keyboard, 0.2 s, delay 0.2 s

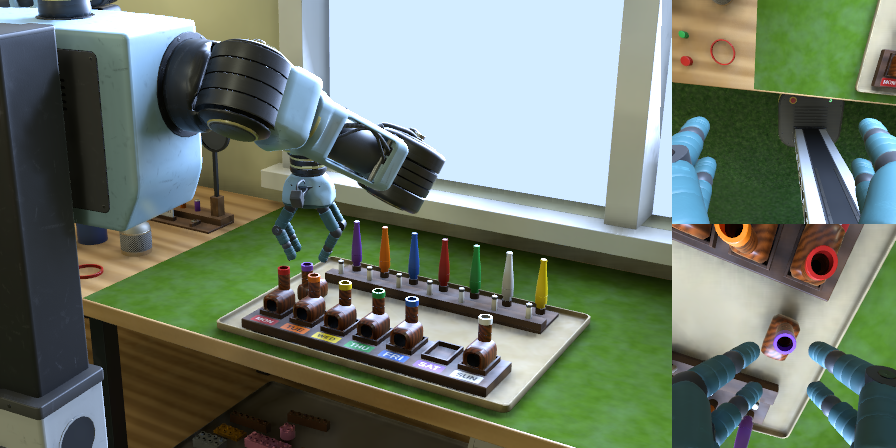R -47 565 1489, 0 100 0, -98 0 20, 37, tips 19 -26 131, 19 27 131, -19 27 131, -19 -26 131. L -361 352 1480, 0 100 0, 89 0 -46, 112, tips 19 66 131, 19 -66 131, -19 -66 131, -19 66 131. Base. Camera 1439, 0 33 94, 100 1 0

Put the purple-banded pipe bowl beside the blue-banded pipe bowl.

R> f7 x23 thumb 0 -1 -1 index 0 -1 0 middle 0 -1 0 ring 0 1 0
